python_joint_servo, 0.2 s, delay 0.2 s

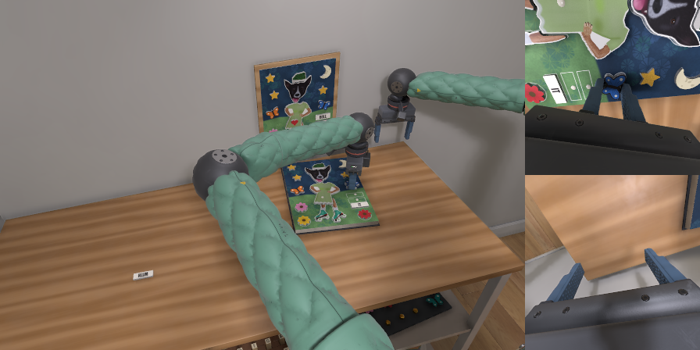R joints 96 39 -101 76 -84 84 -132, 949 -296 82, 0 0 -100, 20 98 0, 99. L joints 97 16 -105 86 97 -77 -53, 825 -82 36, 0 0 -100, 86 -52 0, 29. Torso joints 554. Base. Camera 5 417 835, 76 -19 -63, -29 -96 -7
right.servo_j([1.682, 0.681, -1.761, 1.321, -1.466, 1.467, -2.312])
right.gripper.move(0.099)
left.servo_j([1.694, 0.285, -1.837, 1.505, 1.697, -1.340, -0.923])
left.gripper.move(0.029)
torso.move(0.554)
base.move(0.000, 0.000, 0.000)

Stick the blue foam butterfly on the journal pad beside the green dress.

left.servo_j([1.688, 0.283, -1.838, 1.503, 1.691, -1.336, -0.922])
left.gripper.move(0.024)
